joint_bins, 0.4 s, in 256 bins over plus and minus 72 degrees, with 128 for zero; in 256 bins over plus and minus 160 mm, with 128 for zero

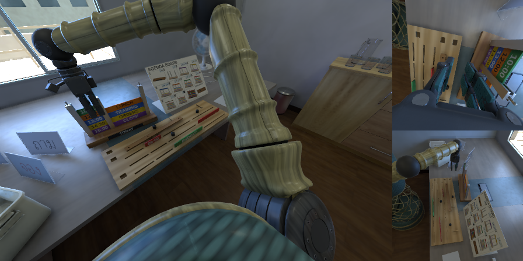R joints 129 20 61 92 -51 -79 -33, 729 22 225, -6 0 -100, 100 3 -6, 28. Torso joints 442. Camera 116 -49 545, 58 -43 -69, -59 -81 0

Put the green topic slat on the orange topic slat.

132 144 123 149 121 134 129 64 129
